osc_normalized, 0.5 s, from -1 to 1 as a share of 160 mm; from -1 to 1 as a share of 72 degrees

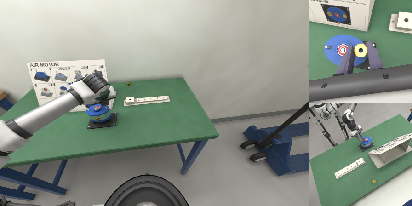R 718 176 156, 57 22 -79, 35 -94 0, 26. Camera 252 -13 545, 72 -12 -69, -16 -99 0

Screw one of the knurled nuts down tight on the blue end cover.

[-0.021, 0.013, -0.029, 0.000, 0.000, 0.000, 0.99]
